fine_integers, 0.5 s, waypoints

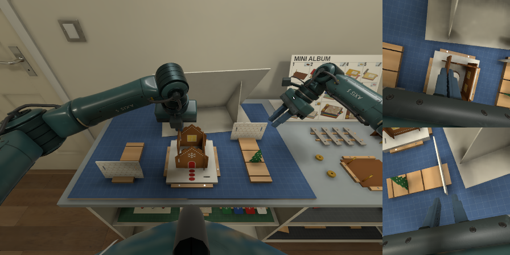R 569 -319 108, 0 48 -88, 100 -1 -1, 24. L 492 40 149, 34 0 -94, 0 -100 0, 2. Base. Head 0 43. Camera 112 0 501, 73 0 -68, 0 -100 0
56887,-31874,10848,-19486,-19321,-4903,2384,49210,4049,14917,30909,-41,5414,184,0,0,0,3,7500

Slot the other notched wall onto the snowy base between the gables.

56889,-31891,10845,-19487,-19316,-4905,2384,49252,4116,13045,30915,-29,5413,33,-6,-5,0,25,7491
